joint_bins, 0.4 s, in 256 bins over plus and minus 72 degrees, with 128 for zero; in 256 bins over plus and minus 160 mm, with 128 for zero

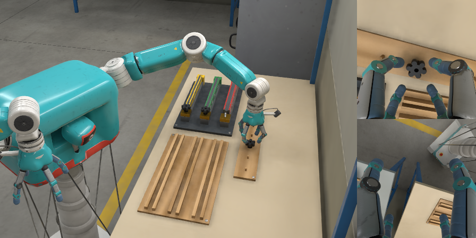R joints 115 81 -76 109 123 -105 -34, 375 -294 1145, 0 -1 -100, 0 100 -1, 126, tips 0 -73 123, 72 0 123, 0 72 123, -72 0 123. L joints 104 70 -123 65 -54 70 -1, 540 496 921, 0 0 -100, 100 -7 0, 57, tips 0 35 123, 35 0 124, 0 -36 123, -35 0 123. Torso joints 385. Base. Camera 1140 -657 1871, -53 63 -56, 77 64 0

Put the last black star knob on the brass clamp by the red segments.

128 128 128 128 128 128 128 255 128 128 128 128 128 128 128 128 128 128 128 128 125 128 129 130 128 123 129 85 128 125 128 123 128 128 128 132 128 131 128 128 128 128 128 128
